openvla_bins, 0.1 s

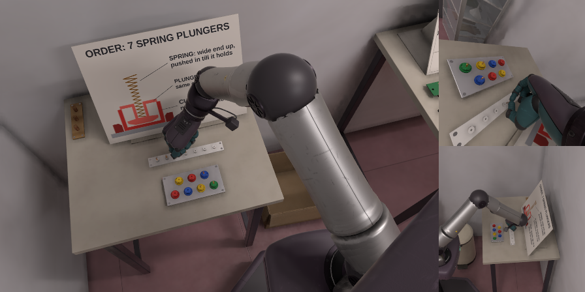R -100 12 975, -6 39 92, -69 65 -32, 0, tips 17 38 107, 19 52 108, 6 44 71, -10 40 63, -21 40 57. Base. Camera 898, -2 -47 -88

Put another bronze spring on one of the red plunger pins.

131 136 121 128 130 127 0 128 128 128 128 128 128 128 128 128 128 128 128 128 128 128 128 128 128
